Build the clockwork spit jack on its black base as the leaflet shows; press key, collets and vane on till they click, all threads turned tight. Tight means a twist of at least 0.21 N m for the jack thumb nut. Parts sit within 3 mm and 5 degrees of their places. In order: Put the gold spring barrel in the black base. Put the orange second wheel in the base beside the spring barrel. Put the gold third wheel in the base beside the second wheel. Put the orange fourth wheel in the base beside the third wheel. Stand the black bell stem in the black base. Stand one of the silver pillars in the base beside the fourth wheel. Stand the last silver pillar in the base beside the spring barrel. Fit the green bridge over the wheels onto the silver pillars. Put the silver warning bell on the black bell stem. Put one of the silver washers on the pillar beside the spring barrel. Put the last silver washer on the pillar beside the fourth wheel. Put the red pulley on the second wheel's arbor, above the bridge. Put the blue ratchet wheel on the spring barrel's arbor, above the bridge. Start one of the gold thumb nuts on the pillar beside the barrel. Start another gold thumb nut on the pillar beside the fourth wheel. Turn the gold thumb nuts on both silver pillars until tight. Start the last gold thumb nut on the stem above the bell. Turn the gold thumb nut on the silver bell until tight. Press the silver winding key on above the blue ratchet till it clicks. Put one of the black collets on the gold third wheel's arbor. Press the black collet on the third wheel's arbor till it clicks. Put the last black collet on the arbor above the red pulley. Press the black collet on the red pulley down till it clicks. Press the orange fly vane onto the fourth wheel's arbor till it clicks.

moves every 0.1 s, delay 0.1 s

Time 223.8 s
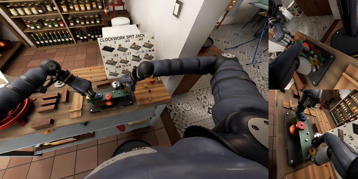C555 R492621334500600500414500551021t514529624i523565625m506565625r490543556l478542551e593566322 L435621321501600501404500529021t516472625i524436626m506436625r490458556l478458551e379574261

R499500501500553500500i499493498 L501500500499548501500
R499500501500549499500t502510497i500496499m500495498 L501500500500544501500t499488497i499507498m500503499e522490530
R499500500500530499500t500503499i500499500m500499500 L500500500500527501500t500497500i500502500m500501500
R500500500500504499500t500499500i500502500m500502500 L500500500499504501500t500501500i500499500m500499500
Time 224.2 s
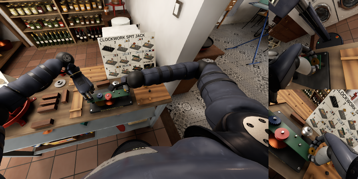C555 R492620334499600500470500595021t514528624i523565625m506564624r490543556l478542551e580574326 L435621321501600501442500581021t516472625i525436626m506436625r490458556l478458551e388570275

R500500500500475499500t501499500i500504500m500503500 L500500499499477501500t500503500i500498500m500498500
R500500500500454499500t501498500i500504500m500503500e538482492 L500500499500458501500t499504500i499497500m500497500e478502473
R501500500500448499500i500502500 L499500499500452500500i499497500m500496500
R501500500500449500500e529473493 L499500499500454500500t500502500i500497500m500498500r500500501l500500501
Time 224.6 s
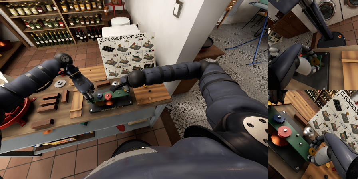C555 R491621334500600500445500584027t515526624i524568625m506567625r490543556l478542551e586571324 L436621321500600500424500564027t516475625i525433626m506433625r490458556l478458551e385570271

R501500501500454500500t500499500m500501500r500499502l500499501 L500500499500459500500i500498500m500499500r500500503l500502504
R501499502500460501500 L500500500500464500500t500500499m500499500r500501504l500501503
R500500501499463501500i500501500m500501500r500498506l501498505 L500500500500466499500r500502507l500501504
R500500501499463500500r500499504l501499503 L500500499500466499500r500500504e486493473
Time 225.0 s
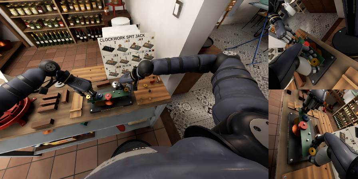C555 R492621334501600501405500530029t514525624i524569625m506569625r490542557l478541551e594562323 L436621322500600500400500508031t516477625i524430626m506431625r490458559l478459554e376571257

R500500501500462500500i500501501r500498504l501498506 L499500499500466500500t499500500i499500499r500500504l501502504
R500500500500462501500r500498503 L499500500500466500500r500500502
R500500499500459501500r500499503l500499504e480505508 L500500500500464500500l501501503
R500500500500456500500 L501500499500461500500r500500502
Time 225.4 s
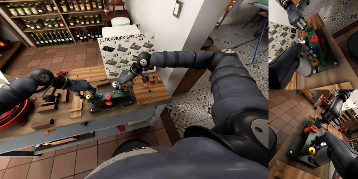C555 R492621334500600500403500475030t514524624i524570626m506569625r490540562l479539557e591562325 L435621322500600500409500458031t515476624i524430625m506430625r490459564l478461558e371568247

R499499500500455500500r500500502 L501500499500460500500r500500502e498508486
R499500499500454500500r500500502 L501501499500459500500r500501501l500500501e503525489
R500500500500452500500r500501501 L499500500500457500500e507530496
R500500500500449500500r500501501 L499499501500453500500
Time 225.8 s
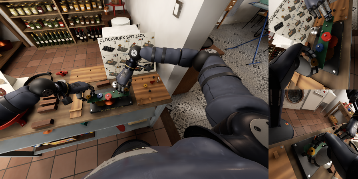C555 R492621334500600500439500421030t514524624i524570626m506569625r490539565l478539559e577564329 L436621321499600500447499415031t515476624i523430625m506430625r490459566l479461559e370572241

R500500500501446500500t501504501i500494500m500496501e450495507 L500500501500450500500t500496500i500504500m500504500
R500500500501444500500 L500500501500449500500
R500500501501449499500i500494499m500495500 L500500501500453501500t500496500m500504500
R500500500500469499500t500502499i500498499m500499499 L500499501500471501500t500501500i500504500m500504500
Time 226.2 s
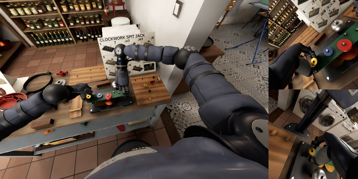C555 R492620334499600500513500401025t515526625i524566626m506567626r490540566l478539559e557563332 L436621321501600500516500401026t515474624i523433625m506433625r490460566l479461560e375582247

Rt500509497i499496498m500497498r500500499l501500499 Lt500499500i500499500m501500500
Rt500515495i499493498m500495498r500500497l501500497 Lt501493499i500501500m500502499r500500499l500500499
Rt500515496i499492498 Lt501485497i500504499m500504498r500500497l501500497
R500500500501500500500t500512497i499494499m500496499r500500497 Lt501487497i500504499
